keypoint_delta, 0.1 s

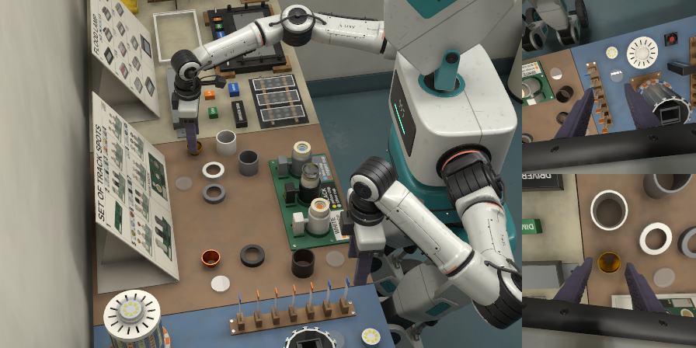R -188 1370 1385, 0 100 0, 0 0 -100, 59. L 187 1156 812, 0 100 0, 8 0 -100, 55. Base. Camera 1422, 0 74 68, 100 0 0

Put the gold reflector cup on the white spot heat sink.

R500503500500501500500501500 L500500500
